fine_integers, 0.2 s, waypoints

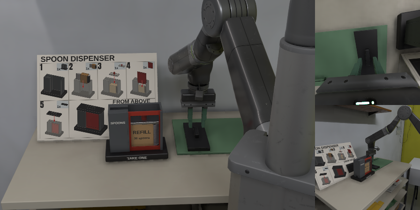R 529 418 64, 0 0 -100, -51 86 0, 32. Base. Camera -593 -61 715, 79 44 -43, 49 -87 0
52943,41800,6386,-8343,30274,-9,3248,0,0,0

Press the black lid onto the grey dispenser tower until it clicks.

52915,41840,6401,-8310,30275,-7,3248,9,-11,-1
